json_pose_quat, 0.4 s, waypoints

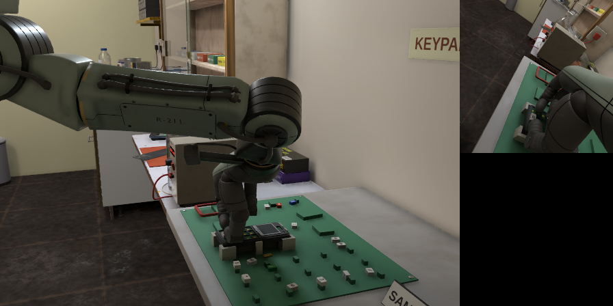R 444 71 27, -6 4 -100, -11 99 5, 6, tips 22 38 129, 24 75 130, 8 52 88, -13 48 79. Base. Camera 397 -592 342, 7 96 -26, 100 -8 -1
{"arm": {"position": [0.444, 0.071, 0.027], "rotation": [0.028, 0.054, -0.998, -0.024], "gripper": 0.006, "thumb": [0.022, 0.038, 0.129], "index": [0.024, 0.075, 0.130], "middle": [0.008, 0.052, 0.088], "ring": [-0.013, 0.048, 0.079]}, "base": [0.000, 0.000, 0.000]}

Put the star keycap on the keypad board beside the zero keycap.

{"arm": {"position": [0.445, 0.070, 0.033], "thumb": [0.022, 0.039, 0.129], "index": [0.023, 0.075, 0.131], "middle": [0.008, 0.052, 0.089], "ring": [-0.013, 0.048, 0.080]}}
